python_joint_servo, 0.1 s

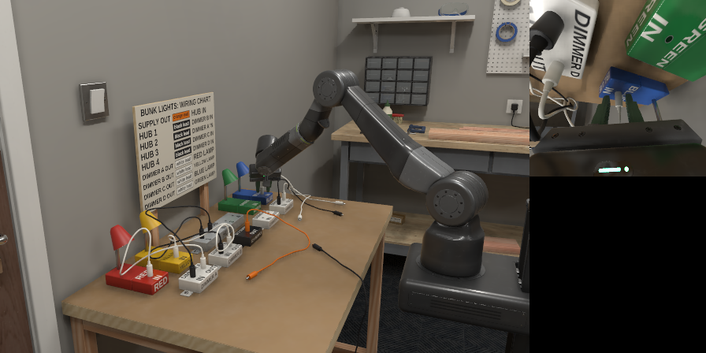R joints 17 61 65 -46 34 77, 726 -350 56, 30 -51 -81, 87 50 0, 27. Torso joints 425. Base. Camera 81 1183 567, 37 -89 -27, -92 -38 -1
arm.servo_j([0.304, 1.073, 1.138, -0.804, 0.587, 1.351])
arm.gripper.move(0.027)
torso.move(0.425)
base.move(0.000, 0.000, 0.000)

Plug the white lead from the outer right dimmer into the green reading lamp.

arm.servo_j([0.299, 1.059, 1.151, -0.805, 0.592, 1.354])
